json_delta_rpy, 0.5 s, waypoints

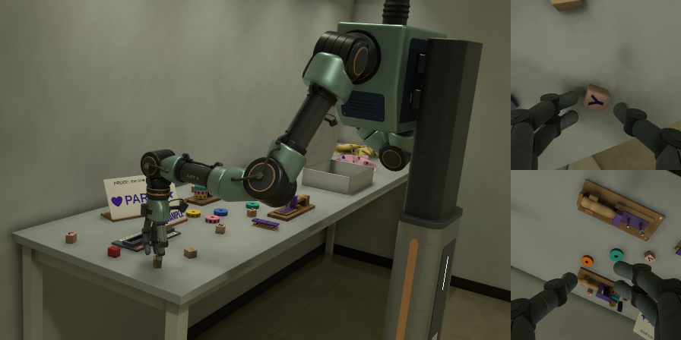R 461 -300 1021, 41 -7 -91, -44 86 -27, 38, tips 0 -28 146, 12 27 147, -12 27 147. L 452 402 800, 0 0 -100, -90 43 0, 37, tips 0 28 146, 12 -27 146, -12 -27 147. Base. Camera -508 1377 1346, 55 -80 -22, -81 -58 8

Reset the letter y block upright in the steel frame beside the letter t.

{"right": {"position": {"x": 0.1, "y": 0.0, "z": 0.0}, "grip": 0.31, "thumb": {"thumb_x": 0.0, "thumb_y": 0.3, "thumb_z": -0.1}, "index": {"index_x": 0.0, "index_y": -0.3, "index_z": 0.3}, "middle": {"middle_x": 0.0, "middle_y": -0.3, "middle_z": 0.3}}, "left": {"position": {"x": -0.2, "y": 0.3, "z": -11.8}, "rotation": {"roll": 0.1, "pitch": -0.1, "yaw": 0.0}, "grip": 0.14, "thumb": {"thumb_x": 0.0, "thumb_y": -9.9, "thumb_z": -0.4}, "index": {"index_x": 0.0, "index_y": 8.9, "index_z": 0.1}, "middle": {"middle_x": 0.0, "middle_y": 9.4, "middle_z": -0.4}}, "base": {"forward": 0.0, "left": 0.1, "turn_left": 0.0}}
